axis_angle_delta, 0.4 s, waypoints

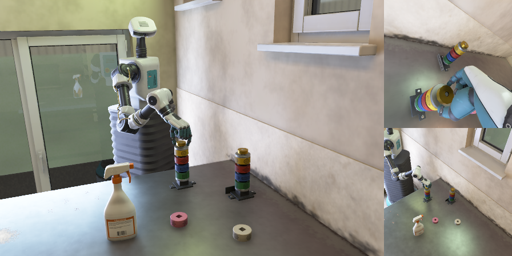R 561 -363 210, -1 -2 -100, 97 25 -1, 31, tips 14 15 124, 15 79 125, 6 43 74, -10 40 66, -22 39 59. Base. Camera 1416 -1449 665, -57 78 -27, 81 58 -3

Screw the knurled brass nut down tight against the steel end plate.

position: 0.0 0.1 0.1; rotation: 0.01 0.01 1.00 46.1; gripper: 2.2; thumb: 0.0 0.7 0.0; index: 0.0 -0.5 0.0; middle: 0.0 0.0 0.0; ring: -0.1 0.0 0.0; little: 0.0 0.0 0.0
base: 0.0 0.0 0.0
